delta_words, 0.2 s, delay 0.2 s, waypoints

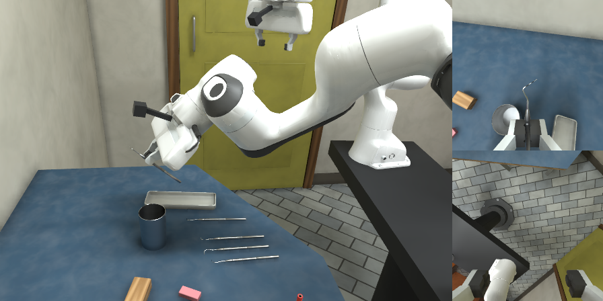R 144 209 1003, 0 100 -8, -71 6 70, 80. L -149 393 671, -70 68 -22, -30 0 95, 4. Camera 600, 2 48 87, 100 -4 0

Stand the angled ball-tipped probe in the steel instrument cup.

R right 0 L left 9 up 8 near 37 tipnear 5 ccw 6 tipleft 14 close 4
